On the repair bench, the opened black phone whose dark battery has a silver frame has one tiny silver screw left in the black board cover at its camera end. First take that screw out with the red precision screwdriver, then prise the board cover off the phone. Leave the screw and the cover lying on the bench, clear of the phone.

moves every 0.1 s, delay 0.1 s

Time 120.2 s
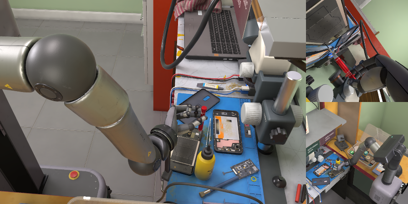C544 R529635376594501535465508593005t512530604i520549606m504548606r491536546e469562330

R500503498499486500500
R500503499499489501500
hold
hold
hold
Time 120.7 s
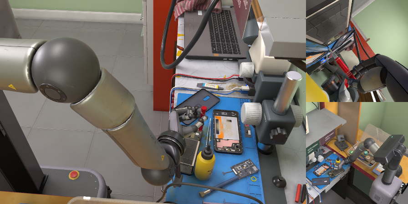C544 R529635376588502548452508588005t512530604i520549606m504548606r491536546e470563332

hold
R499501500
R500499500
R500498500500500500500
R500497501
R499496501
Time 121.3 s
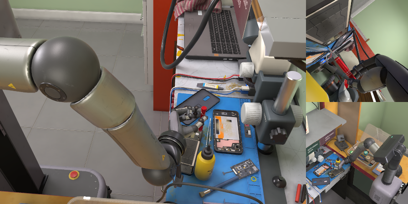C544 R530634376588502548452508587005t513530604i520549606m504548606r491536546e470563332

R499495501500501500500
R499496502500506500500e497494494
R498497503500512500500t502516494i499490497
R498498504500517500500
R498499504500521500500
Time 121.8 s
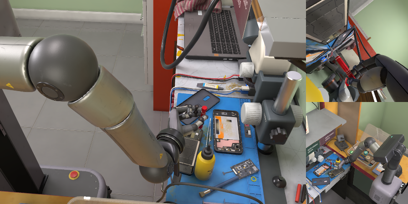C544 R529633376591502541459508591005t514530604i521549606m505547606r491536546e469561330

R498499505500525500500
R497499506500529500500
R498499507500534500500
R498500507499539501500
R499501507499543501500
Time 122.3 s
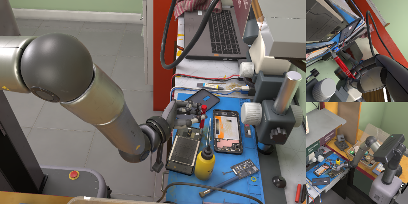C544 R530633377600501503496507600005t514530604i521549606m505547606r491536546e468560329

R500501507499547501500
R501501507499550501500t501516494e513526533
R501501507499552501500e512531537
R502501507500552501500
R502501506500551501500
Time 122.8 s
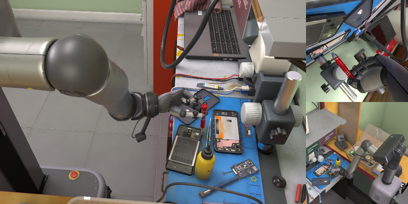C544 R530633377581502441559507581005t514530604i521549606m505547606r491536546e473570342

R503500505500549501500
R503500505500546501500
R503500504500541501500
R503500503500537501500
R502500502501532500500
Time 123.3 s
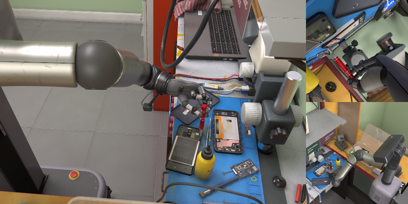C544 R530633378529502404595508529005t513530604i521549606m505547606r491536546e473583361

R502500501501528500500
R502499500500523500500
R502499500500520500500
R501499500500513500500
R500500500
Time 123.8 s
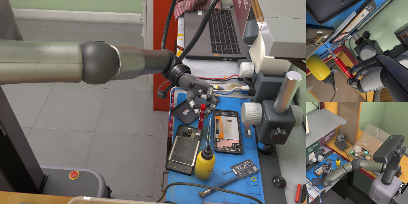C544 R530634378493503400599508493005t513530604i521549606m505547606r491536546e468592375

hold
hold
R500499500500500499500
hold
hold
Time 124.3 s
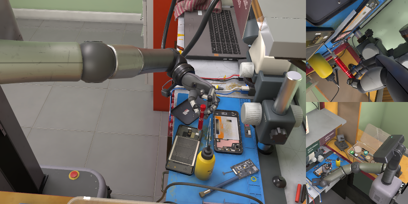C544 R530634378489503401599508490005t513530604i521549606m505547606r491536546e468593376

hold
R500500500500502500500
R500501499500504500500
hold
hold
R499501500
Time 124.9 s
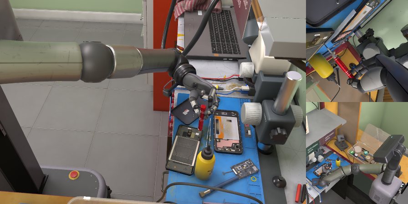C544 R530634378486503401599508486005t513530604i521549606m505547606r491536546e466595378

hold
R499501501
Rt500516494i497490496
hold
hold
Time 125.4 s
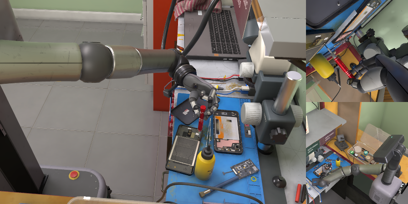C544 R530635378486503401599508486005t513530604i520548606m505547606r491536546e466595379

R499497500
R499495500
hold
R500498500
hold
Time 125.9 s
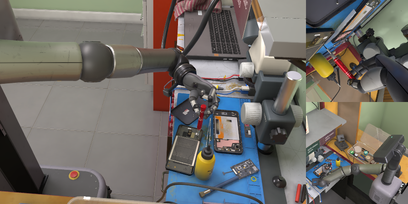C544 R530634378486503401599508486005t512530604i520548606m505547606r491536546e466594378

hold
hold
hold
R499500501500500497500
R499500501500501496500
hold
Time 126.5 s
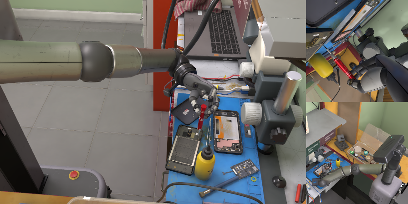C544 R530634378486503401599506486005t512530604i520548606m505547606r491536546e466595379

hold
R499499500500500499500
hold
hold
hold
R499499499
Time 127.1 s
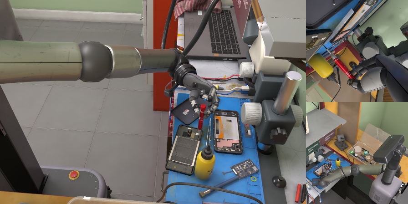C544 R530634378485503401599504486005t512530604i520548606m505547606r491536546e466595379

R499500498
hold
hold
R500501500t503516494
R500502501
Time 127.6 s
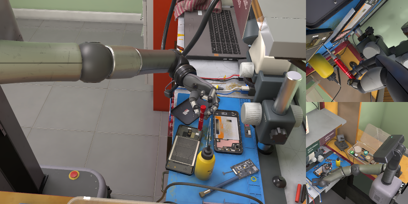C544 R530634378485503401599504485005t512530604i520548606m505547606r491536546e466595379

hold
hold
R499500500
hold
hold
hold
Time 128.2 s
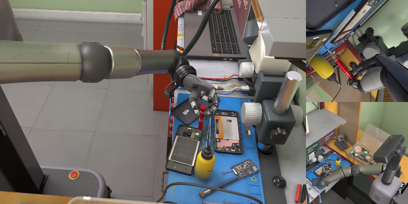C544 R530635378485503401599504485005t512530604i520548606m505547606r491536546e465596379

R499497500
R499495500
R499496501
hold
hold
R499500501
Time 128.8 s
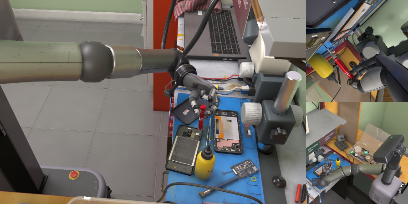C544 R530634378485504401599504486005t513530604i520548606m505547606r491536546e466595379

hold
hold
hold
R499499500501500501500
R499499500501500502500
hold
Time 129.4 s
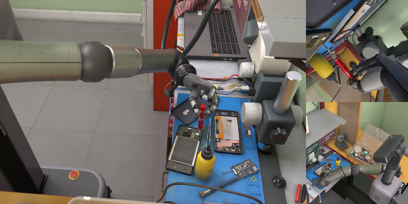C544 R530634378485504401599505486005t513530604i520548606m505547606r491536546e466595379

R499500500
R499501500
R500502500
hold
hold
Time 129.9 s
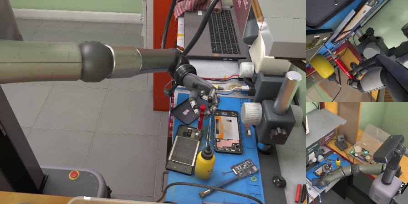C544 R530635378485504401599506485005t513530604i520548606m505547606r491536546e466595379

R499500501
hold
hold
R499502500
R499503500
R499504500500497500500
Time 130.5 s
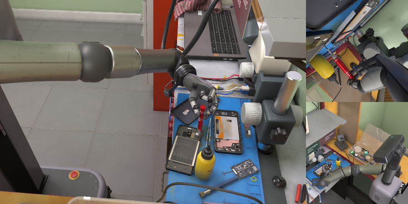C544 R530635378485504401599506485005t512530604i520548606m504547606r491536546e465596379

R499503500500495500500
R499503500500491501500
R498502500500488501500e511489473
R497502499501485501500
R497502499501484500500
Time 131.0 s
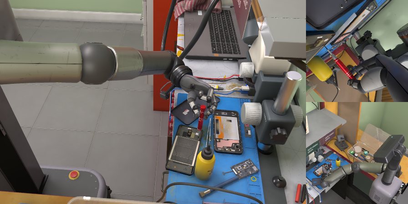C544 R530635378498503400600506498005t511530604i519548606m504547606r491536546e469592372

R496502499501483500500
R496502500500483500500
R496502500500483501500
R496502499500483501500
R497502499500483501500
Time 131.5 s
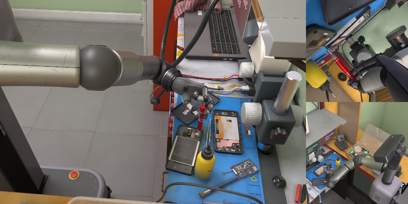C544 R530635378521504402598506521005t511530604i519548606m504547606r491536546e472586362

R497502499500483501500
R497502499500482501500
R496502499500482501500
R497502498500482500500
R497503498500483500500
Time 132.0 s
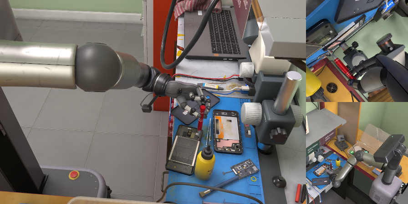C544 R530635378544503410590506544005t511530604i519548606m504547606r491536546e474580354

R497502499500483500500
R497502498500483501500
R497502498500483501500
R497503498500483501500e499490482
R497503498500482501500
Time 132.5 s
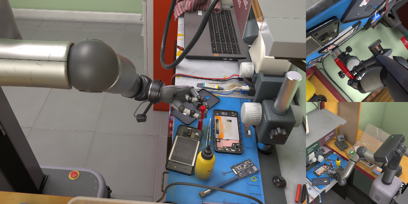C544 R529635378564503423577506564005t511530604i519548606m504547606r491536546e474574348

R497502498500482501500t505517494i499491497
R497502498500482501500
R498503498500483501500
R498503498500483501500
R498503497500483501500
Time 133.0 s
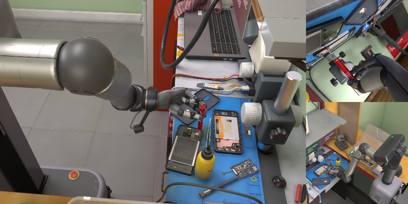C544 R529635378580503440559506580006t512529604i520548606m504547606r491536546e473570342

R498503497500482501500
R498503497500482501500
R498503497500482501500e496493486
R498503497500483501500
R498503497500483501500
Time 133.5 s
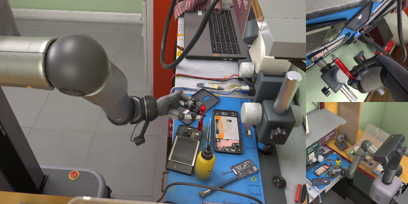C544 R529635377592503461538506592006t512529604i520548606m504547606r491536546e472565336

R498503497499483501500
R499503497499482501500
R499503498500482501500
R499503497500482501500
R499503497500483501500
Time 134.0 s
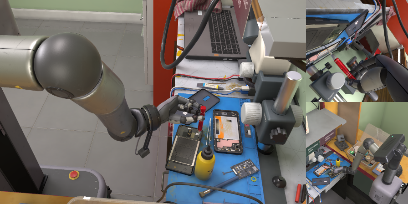C544 R529635377599503484515506599005t512529604i520548606m504547606r491536546e470562332

R500503497499483500500e496498490
R500503497499483500500t506517494
R500503497499483501500
R500503497500482501500
R499503497499482501500
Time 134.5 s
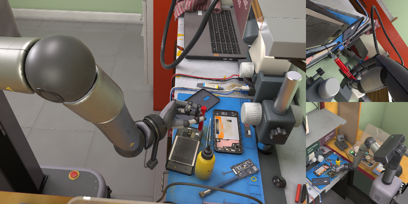C544 R529635377600503508492506599006t512529604i520548606m504547606r491536546e469561329

R500503497499482501500
R500503497499483501500
R500503498499483501500
R500503498500482501500
R500503498500482501500
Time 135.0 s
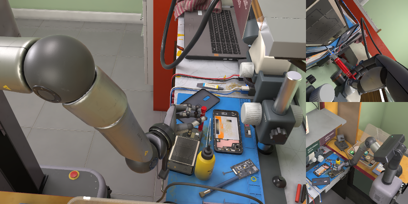C544 R529635376595503531469506595006t512529604i520548606m504547606r491536546e469561330

R500503498499484501500
R500503498499486501500
R500503499499490500500
hold
hold
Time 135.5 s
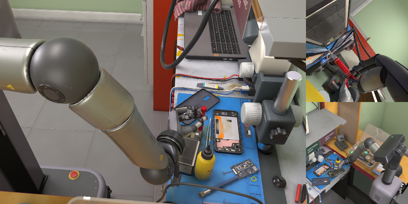C544 R529635376588503547452507588006t512529604i520548606m504547606r491536546e470563331

hold
hold
R500501500
R500500500
R500498500
R499497500
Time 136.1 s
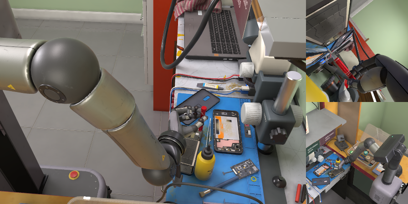C544 R529635376588503548452507587006t513529604i520548606m505547606r491536546e470563331

R499496500
R499496501500501500500
R499496502500506500500
R499497503500512500500i497490496m500494497
R498498504500518500500
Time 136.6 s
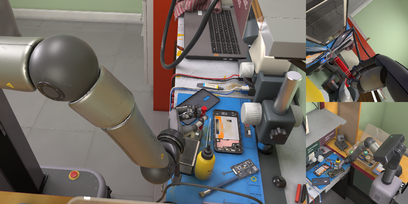C544 R529634376590503543457507590005t514529604i520548606m505547605r491536546e469561331

R498499504500522500500
R498499505500526500500
R498499506500530500500
R498499507500534500500
R498500507500539501500t502517494
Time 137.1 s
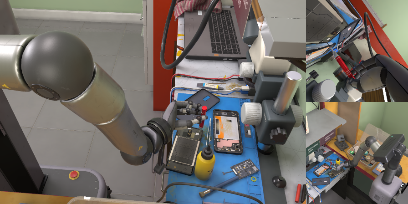C544 R530633377600503508492506600005t515530604i519549606m505547605r491536546e468559329

R499500508500544501500e508514515
R500501508500548501500e511521523
R501501507499551501500e513529533
R501502506499552501500t501517494m500495498e512531539
R502501506499553501500e511536545
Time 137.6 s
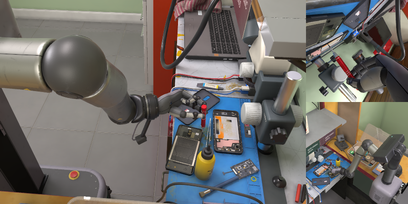C544 R530633377584503446554505584005t514530605i519549606m505547605r491536546e472568339

R502501506500552501500e507538548
R503500505500550501500e503537548
R503501505500547501500e498536546
R503500504501542501500
R503500503501537501500
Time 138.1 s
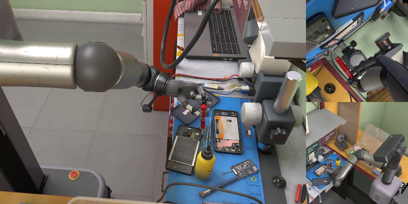C544 R530633378531504405595506531005t514530605i519549606m505547606r491536546e473582358

R503500501500532500500
R503499500500528500500t501516493i499490496m500494497
R502499500500524500500
R502499500500520500500
R501499500500513500500
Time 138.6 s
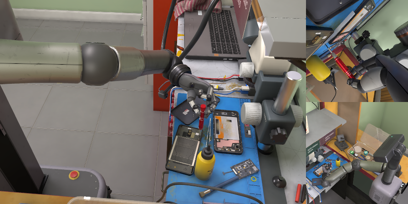C544 R530634378492504400599507492005t513530604i519548606m506547606r491536546e468592374

R500500500500507499500
hold
hold
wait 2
R500499500500499500500
R500499499500498501500
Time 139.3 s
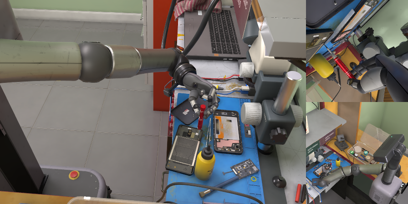C544 R530634378486504401599506486005t513530604i519548606m506547606r491536546e466595379

hold
R499500500
R499501500
R499502501
hold
